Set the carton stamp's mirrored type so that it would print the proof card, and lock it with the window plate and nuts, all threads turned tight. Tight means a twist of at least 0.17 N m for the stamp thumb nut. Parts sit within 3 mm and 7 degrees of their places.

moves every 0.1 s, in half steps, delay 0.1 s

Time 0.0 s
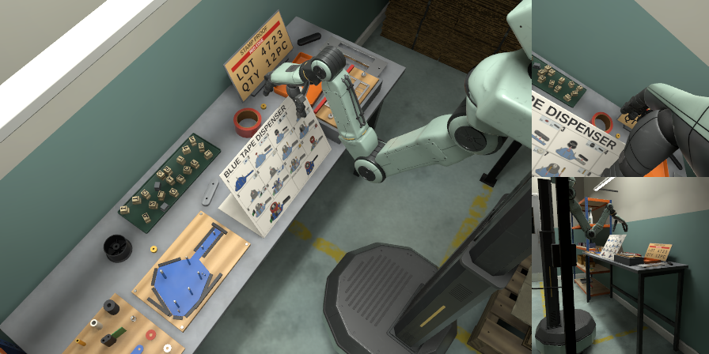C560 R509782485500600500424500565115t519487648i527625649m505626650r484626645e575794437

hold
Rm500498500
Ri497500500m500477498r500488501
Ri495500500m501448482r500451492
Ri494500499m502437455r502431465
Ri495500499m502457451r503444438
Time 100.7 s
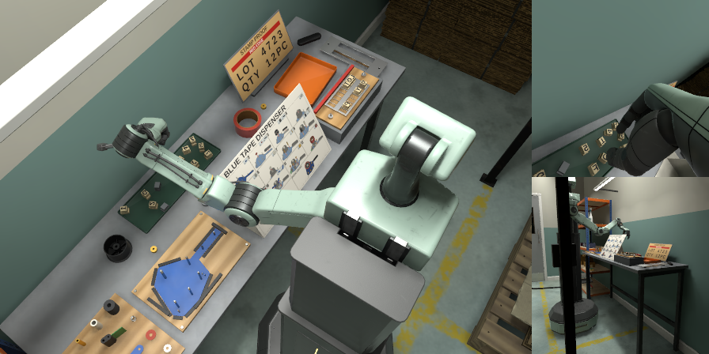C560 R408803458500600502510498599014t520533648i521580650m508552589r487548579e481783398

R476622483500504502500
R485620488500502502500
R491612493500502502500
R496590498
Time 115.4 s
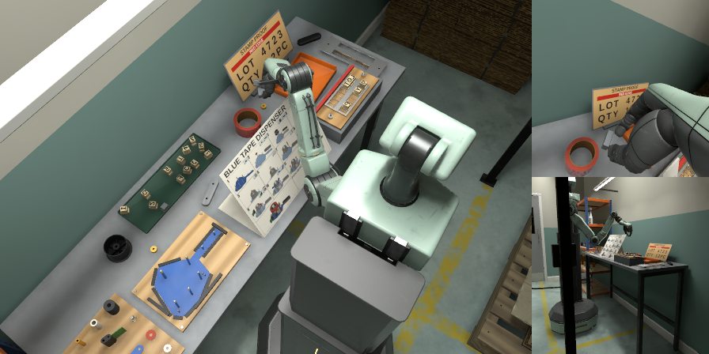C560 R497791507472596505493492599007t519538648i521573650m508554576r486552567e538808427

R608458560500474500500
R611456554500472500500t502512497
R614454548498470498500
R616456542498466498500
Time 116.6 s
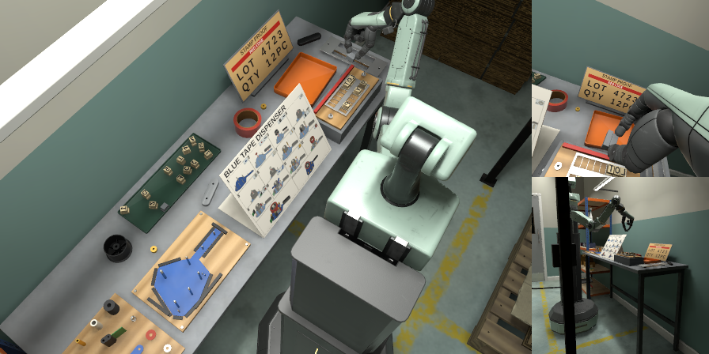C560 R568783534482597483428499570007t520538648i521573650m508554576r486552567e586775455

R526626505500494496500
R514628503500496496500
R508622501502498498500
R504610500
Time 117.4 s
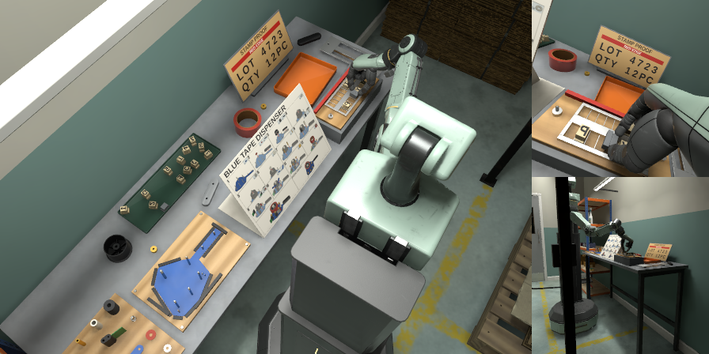C560 R576830535484597482423500564007t520538648i521573650m508554576r486552567e587786448

hold
R498500500500498500500
hold
R500498500
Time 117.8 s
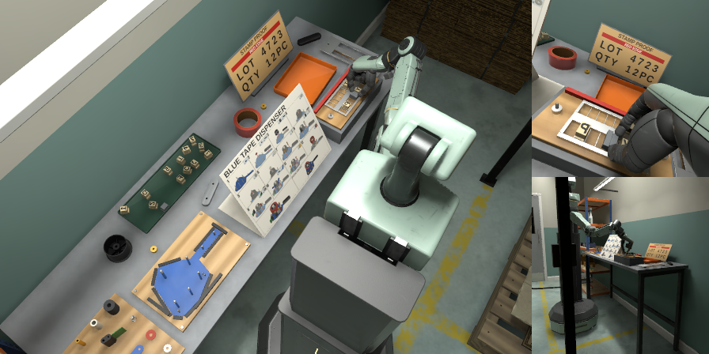C560 R576831535485597482423500564007t520538648i521573650m508554576r486552567e587787448

hold
hold
R500500500
R500502500
R500506500
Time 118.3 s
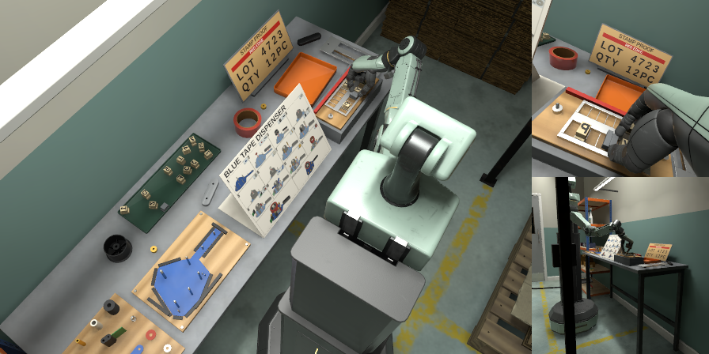C560 R576831535485597482423500564007t520538648i521573650m508554576r486552567e587786448

R500508500498500500500
R500508500
R500508500
R500506500t503512497i501490497
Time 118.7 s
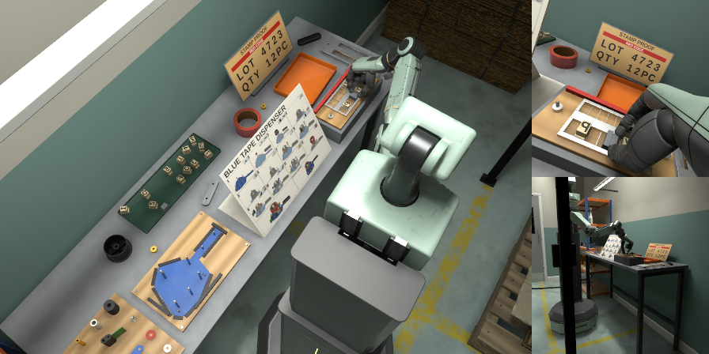C560 R575832535485597481423500564007t520538648i521573650m508554576r486552567e587786449

R500504500
hold
hold
R500498500
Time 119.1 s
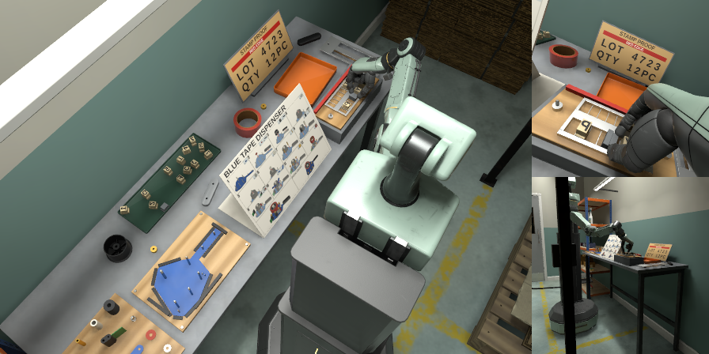C560 R576833535485597481423500564006t521538648i521574650m508554576r486552567e587786449

R500492500
R500488500
R500486500
hold
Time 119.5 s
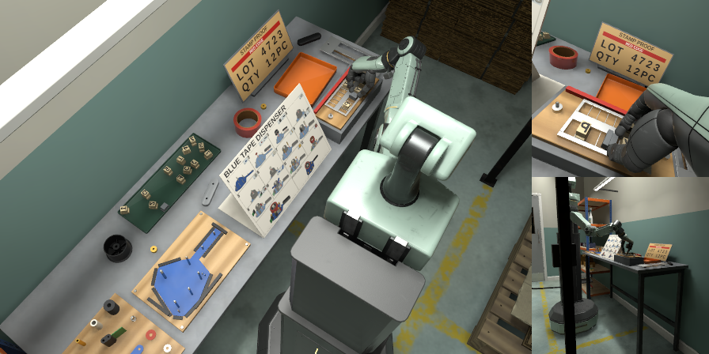C560 R576832535485597481423500564006t521538648i521574650m508554576r486552567e587786449

hold
hold
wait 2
R500500498
R500502498502500500500t500512497
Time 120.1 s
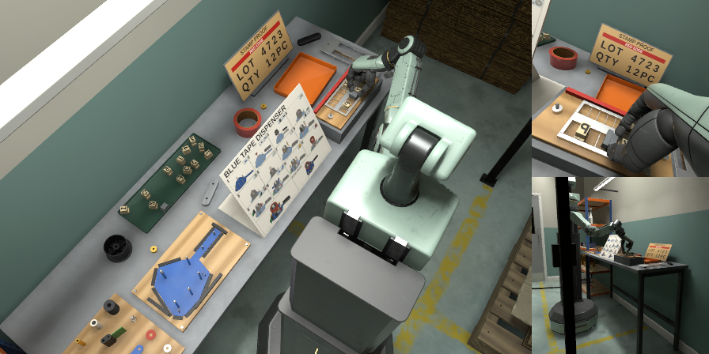C560 R576831535485597481423500564006t521538648i521574650m508554576r486552567e587786449

R500504500
R500506500
R500508500
R500510500
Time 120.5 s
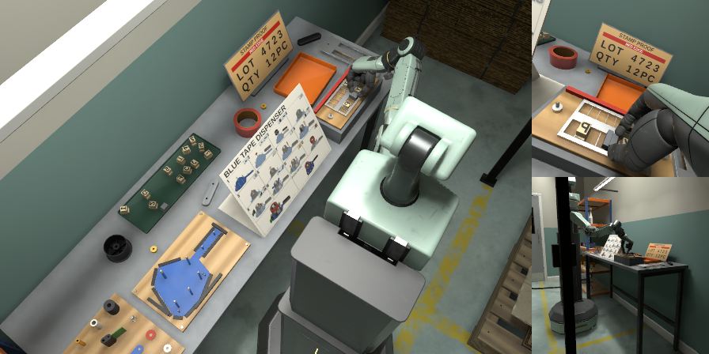C560 R575831535485597482423500564006t520538648i521574650m508554576r486552567e587787448

R500508500
hold
R498506498
hold
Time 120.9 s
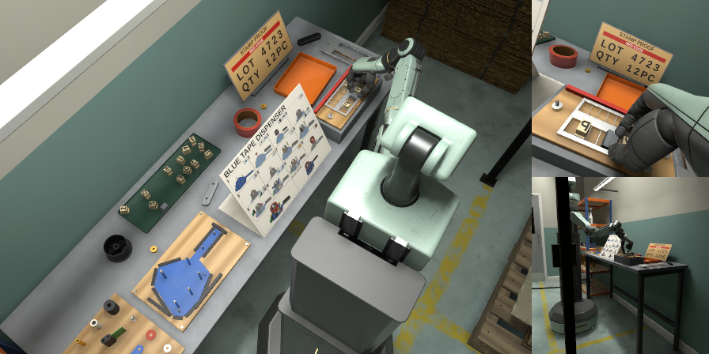C560 R576832535485597482423500564005t519539648i521573649m508554576r486552567e587786448

hold
R498500500
R498496500
R500492500
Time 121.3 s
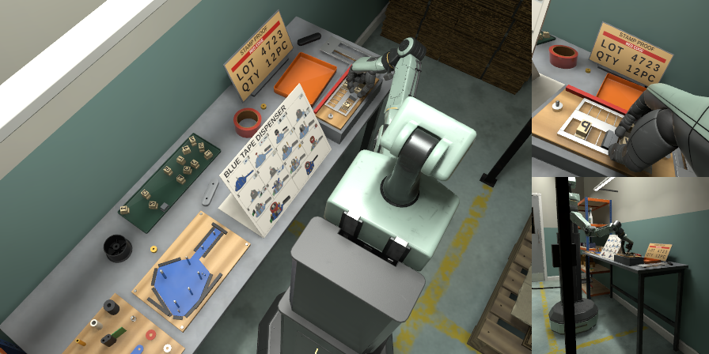C560 R576832535485597482423500564005t519539648i521572649m508554576r486552567e587787448

R500490498t501505499
Rt501506498i501493498
R500496500t501507498i501493498
Rt501508497i501493498
